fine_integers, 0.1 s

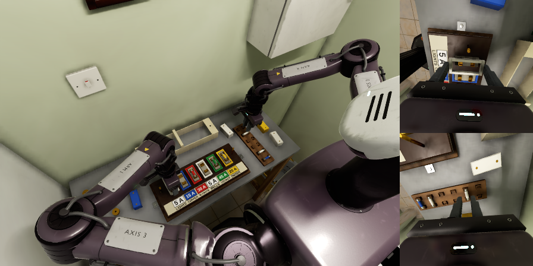R 473 -211 932, 0 0 -100, 99 -12 0, 20. L 404 230 930, 0 0 -100, 100 1 0, 81. Base. Camera 83 298 1734, 48 -30 -82, -51 -86 2
47310,-21064,93182,23452,20885,81,1984,40373,22987,93030,-22151,-22268,64,8116,0,0,0

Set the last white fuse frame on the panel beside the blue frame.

47272,-21841,91915,22428,21992,70,1984,40390,22983,93019,-22160,-22258,75,7632,-3,-9,2
